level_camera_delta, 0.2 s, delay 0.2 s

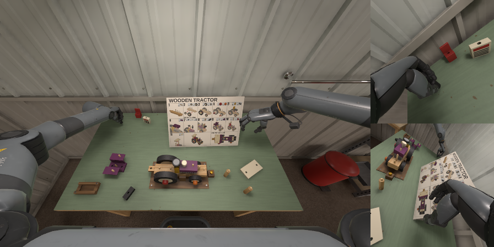R 322 513 394, 0 100 0, -94 0 35, 43, tips 17 17 123, 26 77 125, 6 76 124, -13 40 67. L -434 644 572, 2 100 0, -1 0 -100, 10, tips 17 -34 123, 25 -62 125, 6 -58 123, -13 -42 57. Base. Head 0 50. Camera 1527, 0 77 64, 100 0 0

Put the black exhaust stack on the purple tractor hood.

R500499499500500500501t500500500i500500500m500500500r500500500 L500499499500500500490t501493498i500506499m500503499r500500500 B471500500 E500500
